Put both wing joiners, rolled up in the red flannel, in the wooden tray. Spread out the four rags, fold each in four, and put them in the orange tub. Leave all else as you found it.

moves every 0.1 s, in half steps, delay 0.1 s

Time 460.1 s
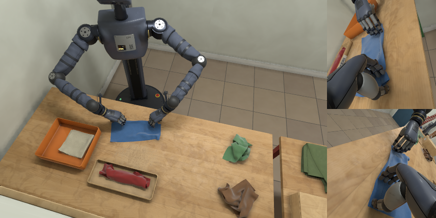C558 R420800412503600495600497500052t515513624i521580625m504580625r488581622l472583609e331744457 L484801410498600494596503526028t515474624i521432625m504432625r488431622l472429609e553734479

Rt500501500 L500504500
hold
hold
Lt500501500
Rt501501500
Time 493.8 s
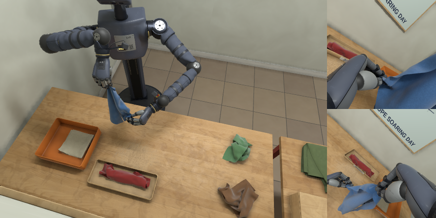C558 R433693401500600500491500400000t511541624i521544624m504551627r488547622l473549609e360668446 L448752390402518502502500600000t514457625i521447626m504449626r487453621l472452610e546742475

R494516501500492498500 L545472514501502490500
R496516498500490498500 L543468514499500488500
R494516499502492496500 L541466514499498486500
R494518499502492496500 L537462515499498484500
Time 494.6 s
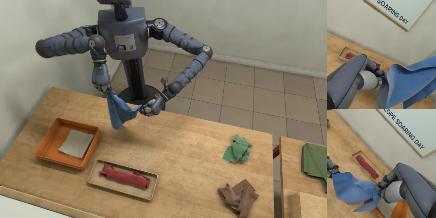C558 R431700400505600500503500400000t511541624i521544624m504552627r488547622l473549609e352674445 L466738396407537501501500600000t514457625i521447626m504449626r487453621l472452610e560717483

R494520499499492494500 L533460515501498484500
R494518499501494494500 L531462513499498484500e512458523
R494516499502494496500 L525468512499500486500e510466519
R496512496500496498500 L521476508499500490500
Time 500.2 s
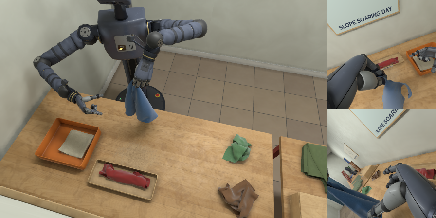C558 R413727396599512512512500401071t515488623i516606623m506543576r490539570l479538563e310729474 L464692403466594507518499598000t514456625i521447626m504450626r487453621l472452610e543671475

Rt500515501i500482502
Rt500514501i500482501
Rt500510501i499488500l500500499
Ri499488500
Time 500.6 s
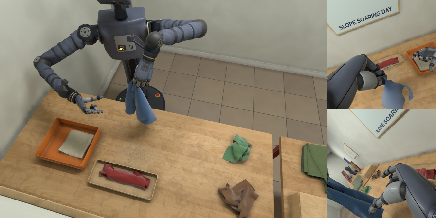C558 R413727396599512512512500401052t515500626i516590625m506543575r490540567l479539560e310729474 L464692403466594507518499598000t514456625i521447626m504450626r487453621l472452610e543671475

Rt500503498i500487500
Rt500507499i500488500
Rt500510500i500488500
Rt500511500i500488500
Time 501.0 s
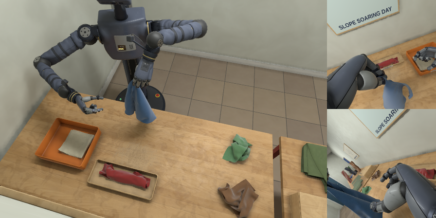C558 R413727396599512512512500401037t515507624i515575625m506543575r490540566l479539560e310729474 L464692403466594507518499598000t514456625i521447626m504450626r487453621l472452610e543671475

Rt500511500i501489500
Rt500510500i500494500
Rt500511500i500497500
Rt500511500
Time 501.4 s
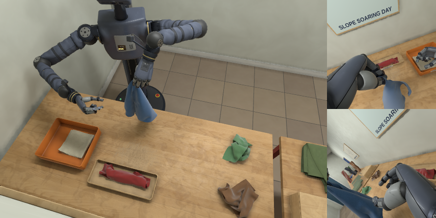C558 R413727396599512512512500401018t515520625i516562626m506543575r490540566l479539560e310729474 L464692403466594507518499598000t514456625i521447626m504450626r487453621l472452610e543671475

Rt500502499i500497499
Rt500505498i501493498m500500498r500500498l500500499
Rt500502500i500499500m500500499r499500500l501500500
Rt500506499i500497499r500500499
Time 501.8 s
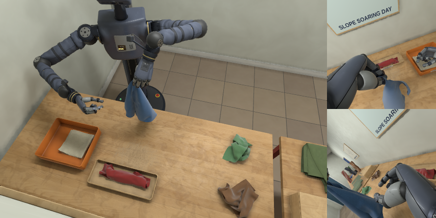C558 R413727396599512512512500401008t515528624i516559625m506543574r490540566l479539559e310729474 L464692403466594507518499598000t514456625i521447626m504450626r487453621l472452610e543671475

Rt501509498i501493498m500500497r500500497l500500498
Rt500500501i500503501m500500501r500500501l500500501
Rt500499501i500502501r500500501l500500501
Ri499507502
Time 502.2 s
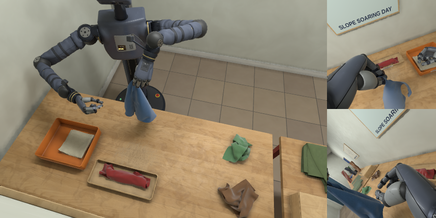C558 R413727396599512512512500401000t516535623i517554624m506543572r490540564l479539558e310729474 L464692403466594507518499598000t514456625i521447626m504450626r487453621l472452610e543671475

hold
hold
hold
hold
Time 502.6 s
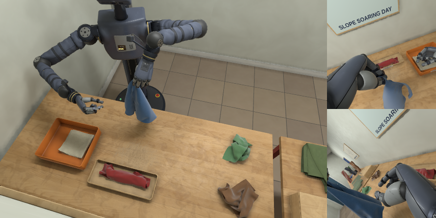C558 R413727396599512512512500401004t516533624i516561626m506543574r490540566l479539560e310729474 L464692403466594507518499598000t514456625i521447626m504450626r487453621l472452610e543671475

hold
hold
hold
hold
hold
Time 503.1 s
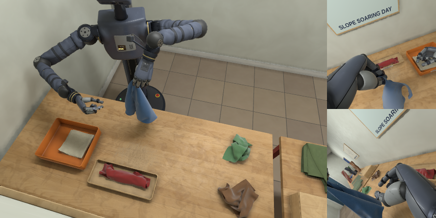C558 R413727396599512512512500401004t516533624i516561626m506543574r490540566l479539560e310729474 L464692403466594507518499598000t514456625i521447626m504450626r487453621l472452610e543671475

hold
hold
hold
hold
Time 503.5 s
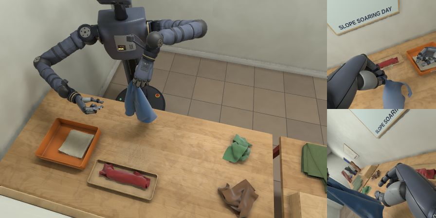C558 R413727396599512512512500401004t516533624i516561626m506543574r490540566l479539560e310729474 L464692403466594507518499598000t514456625i521447626m504450626r487453621l472452610e543671475

hold
hold
hold
hold
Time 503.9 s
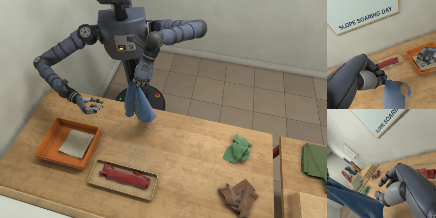C558 R413727396599512512512500401004t516533624i516561626m506543574r490540566l479539560e310729474 L464692403466594507518499598000t514456625i521447626m504450626r487453621l472452610e543671475

hold
hold
hold
hold
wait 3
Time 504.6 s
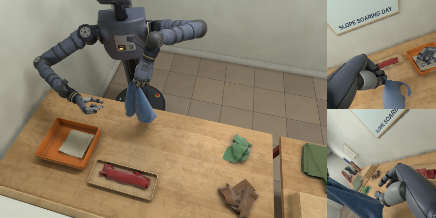C558 R413727396599512512512500401004t516533624i516561626m506543574r490540566l479539560e310729474 L464692403466594507518499598000t514456625i521447626m504450626r487453621l472452610e543671475

hold
hold
hold
hold
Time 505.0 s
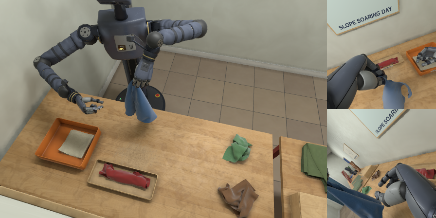C558 R413727396599512512512500401004t516533624i516561626m506543574r490540566l479539560e310729474 L464692403466594507518499598000t514456625i521447626m504450626r487453621l472452610e543671475

hold
hold
hold
R502506500500504498500t499493501i499507500 L502500500500494498500
R506514499500506496500 L504500498500486498500
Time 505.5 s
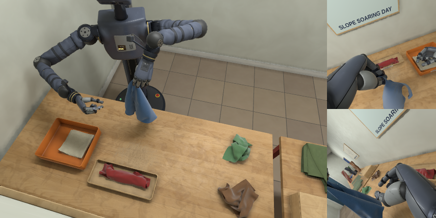C558 R413727396599512512512500401004t516533624i516561626m506543574r490540566l479539560e310729474 L464692403466594507518499598000t514456625i521447626m504450626r487453621l472452610e543671475

R510522499500506496500t500495500 L504500498500478500500e497480512
R512524499500508496500i500502500 L506500497498474500500
R512528501501508494500 L506498499498472500500
R512528501501508494500 L506500497500472500500
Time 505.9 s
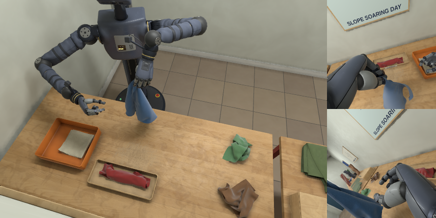C558 R415731395599510507507499400014t515527624i515567626m506543574r490540566l479539560e311731474 L465692402466594502504500600000t514456625i521447626m504450626r487453621l472452610e542667477

R514528499499510494500 L506500497500470500500
R514530497499510494500 L506502495500470500500
R514530497499510494500 L506500497500470498500
R512528497500510496500 L506500497500470498500
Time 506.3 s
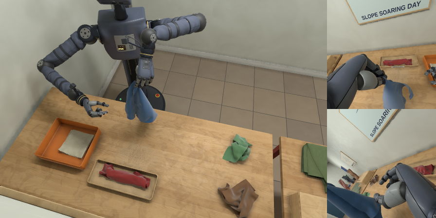C558 R418737395600505500500499400014t515527624i515567626m506543574r490540566l479539560e313736474 L466692401466594494482500598000t514457625i521447626m504450626r487453621l472452610e540664479

R514528499500508496500 L506500497500470500500e480476506
R514530499501508494500 L506500497500470500500
R514530499501510494500 L508500497500470500500
R514528499500510496500 L506500495500470500500
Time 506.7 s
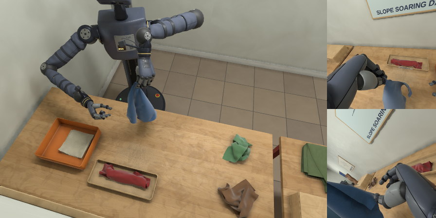C558 R421743394600501494494500400014t515527624i515567626m506543574r490540566l479539560e315741474 L468692400468594486460500592000t515457625i521447626m504450626r487453621l472452610e536659479

R516526499500510496500e516524497 L506500495500470500500
R516524497500512496500e516522497 L506500497500470498500
R516522497500512498500e515518493 L506500497500470498500
R518522496500510498500e517516490 L504500498500472500500
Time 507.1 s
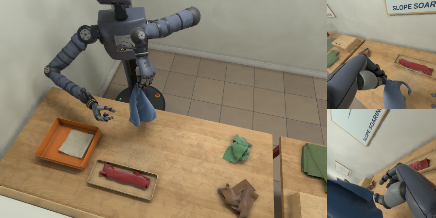C558 R424749393599498486486500401014t515527624i515567626m506543574r490540566l479539560e318746473 L469692399472594480441500580000t515457625i521447626m504450626r487453621l472452610e531656479

R518520496500510498500e517514488 L506500495500472500500
R518518496500512500500e517512488 L506500495500470500500
R520518496500512500500e519512488 L506502495500470500500
R520514496500510500500 L506500495500470500500
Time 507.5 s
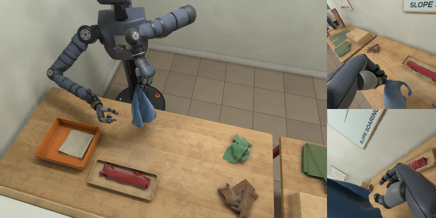C558 R428753392597497478478500403014t515527624i515567626m506543574r490540566l479539560e322749471 L470692398478594474425500566000t515457625i521447626m504451626r487453621l472452610e526653478

R518514496500510500500 L506500497500470500500
R518516496500512500500 L504500498500470500500
R520516496500512500500 L504500496500470498500
R518516496500512500500 L506502495500470498500e463492493
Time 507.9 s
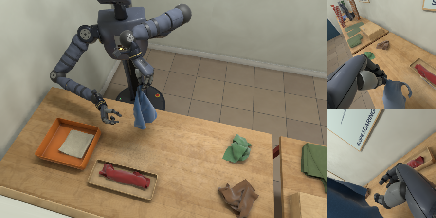C558 R432757391595497470470500405014t515527624i515567626m506543574r490540566l479539560e326752469 L472692397484594469412500547000t515457625i521447626m504451626r487453621l472452610e519651476

R518516496502510500500 L506502495500470500500
R518516496502510500500 L504498496500470500500
R520514494500512500500 L504500496500470500500
R520516496500512500500 L506502495500472500500
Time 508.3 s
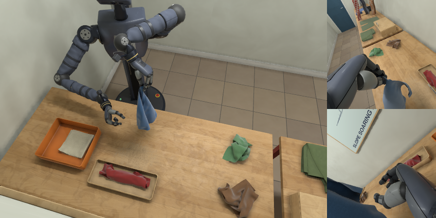C558 R436760390593497462462501407014t515527624i515567626m506543574r490540566l479539560e331756467 L473692396491594467403501526000t515457625i521446626m504451626r487453621l472452610e512650473

R516514497500510500500 L506502495500474500500
R514512497500508500500 L504500498500476500500
R512508497500506500500 L502500498500482500500
R508506497500506500500 L502500498500488500500
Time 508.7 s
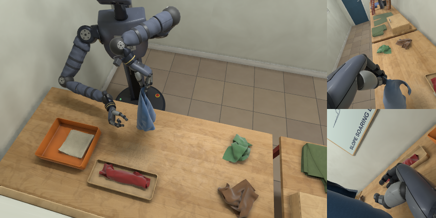C558 R439763389589497455455501411014t515527624i515567626m506543574r490540566l479539560e337760466 L474693395498594466400500506000t515457625i521446626m504451626r487453621l472452610e506651471

R504504500 L502500500500492500500
hold
hold
hold
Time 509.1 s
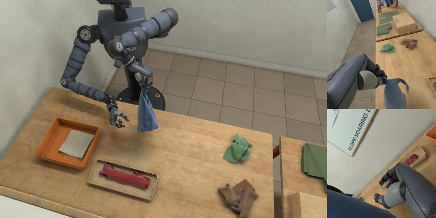C558 R440764388588497453453500412014t515527624i515567626m506543574r490540566l479539560e339762466 L475693395500594465400500500000t515457625i521446626m504452626r487453621l472452610e504651470

hold
hold
hold
hold
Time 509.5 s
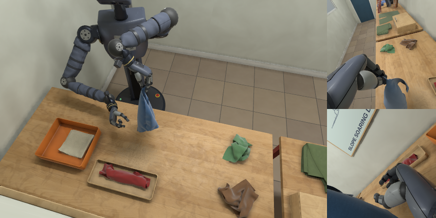C558 R440764388588497453453501412014t515527624i515567626m506543574r490540566l479539560e339762466 L475693395500594465400500500000t515457625i521446626m504452626r487453621l472452610e504651469

hold
hold
hold
hold
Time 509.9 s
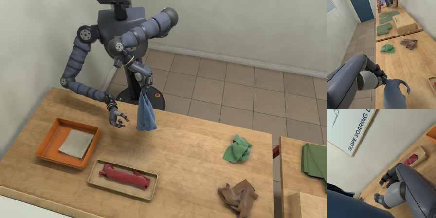C558 R440764388588497453453501412014t515527624i515567626m506543574r490540566l479539560e339762466 L475693395500594465400500500000t515457625i521446626m504452626r487453621l472452610e504651470

hold
hold
hold
hold
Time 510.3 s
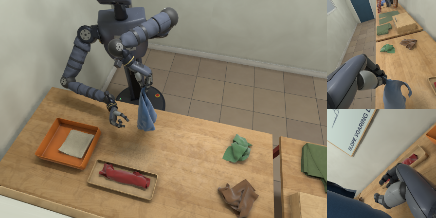C558 R440764388588497453453501412014t515527624i515567626m506543574r490540566l479539560e339762466 L475693395500594465400500500000t515457625i521446626m504452626r487453621l472452610e504651470

hold
hold
hold
R506494495
R511490493500498500500
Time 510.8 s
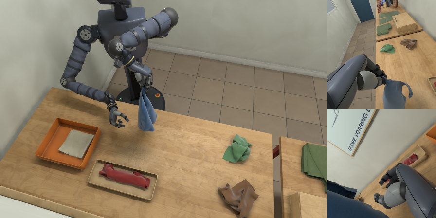C558 R440764388588497453453501412014t515527624i515567626m506543574r490540566l479539560e339762466 L475693395500594465400500500000t515457625i521446626m504452626r487453621l472452610e504651470

R517484490
R521482488500498500500
R523480488500496502500
R521480486
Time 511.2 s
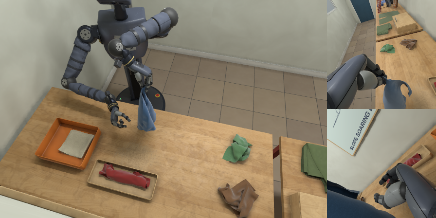C558 R443761386589497454454501411014t515527624i515567626m506543574r490540566l479539560e341761463 L475693395500594465400500500000t515457625i521446626m504452626r487453621l472452610e504651470

R521480486500498500500
R523480486500498500500
R523478486500496500500
R523478486
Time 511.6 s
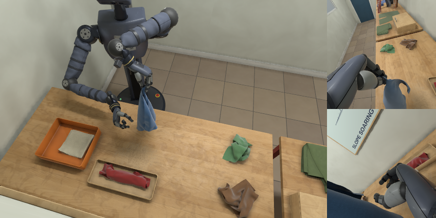C558 R448757383590497456456500410014t515527624i515567626m506543574r490540566l479539560e345759459 L475693395500594465400500500000t515457625i521446626m504452626r487453621l472452610e504651470

R525482486
R527486488
R529492487
R529498487
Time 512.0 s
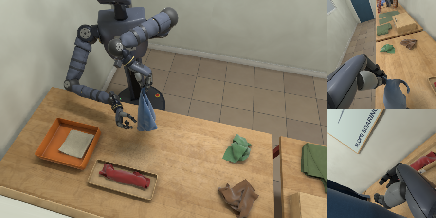C558 R454753380590497457457500410014t515527624i515567626m506543574r490540566l479539560e350758455 L475693395500594465400500500000t515457625i521446626m504452626r487453621l472452610e504651470

R531498487500502500500
R531498487
R531500487500504502500
R531500487
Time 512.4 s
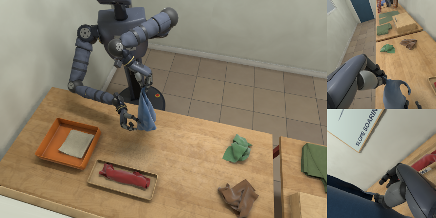C558 R460752377590497457457500410014t515527624i515567626m506543574r490540566l479539560e356758452 L475693395500594465400500500000t515457625i521446626m504452626r487453621l472452610e504651470

R529498487500504500500
R523498488e527496490
R517500490500502500500e519496492
R512500495500502500500e516498495
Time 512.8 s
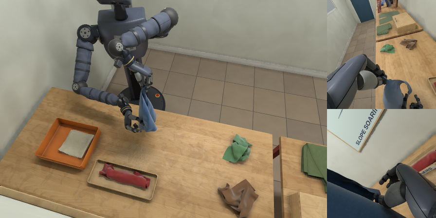C558 R466752374589497454454500411014t515527624i515567626m506543574r490540566l479539560e364758450 L475693395500594465400500500000t515457625i521446626m504452626r487453621l472452610e504651470

R506500497
hold
hold
hold
